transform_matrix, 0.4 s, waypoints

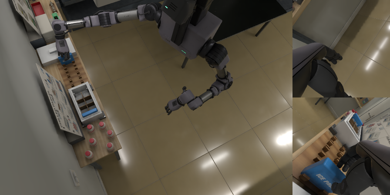R 497 -632 965, 28 -8 -96, 39 92 4, 34, tips 15 22 124, 23 71 126, 5 71 125, -11 40 66, -27 38 59. L 241 204 872, -22 25 -94, -67 66 33, 96, tips 15 12 123, 26 -105 124, 5 -106 125, -16 -106 122, -40 -102 103. Base. Camera 856 296 2369, -33 -18 -93, -63 77 7
right matrix: -0.878 0.386 0.283 0.497 0.380 0.922 -0.079 -0.632 -0.292 0.038 -0.956 0.965; gripper: 0.034; thumb: 0.015 0.022 0.124; index: 0.023 0.071 0.126; middle: 0.005 0.071 0.125; ring: -0.011 0.040 0.066; little: -0.027 0.038 0.059
left matrix: -0.707 -0.673 -0.216 0.241 -0.706 0.662 0.250 0.204 -0.026 0.329 -0.944 0.872; gripper: 0.096; thumb: 0.015 0.012 0.123; index: 0.026 -0.105 0.124; middle: 0.005 -0.106 0.125; ring: -0.016 -0.106 0.122; little: -0.040 -0.102 0.103
base: 0.000 0.000 0.000

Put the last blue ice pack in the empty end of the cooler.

right matrix: -0.878 0.387 0.282 0.497 0.380 0.921 -0.082 -0.632 -0.292 0.035 -0.956 0.965; gripper: 0.023; thumb: 0.015 0.028 0.124; index: 0.022 0.065 0.126; middle: 0.005 0.066 0.125; ring: -0.012 0.040 0.065
left matrix: -0.707 -0.673 -0.216 0.241 -0.707 0.662 0.250 0.204 -0.026 0.329 -0.944 0.872
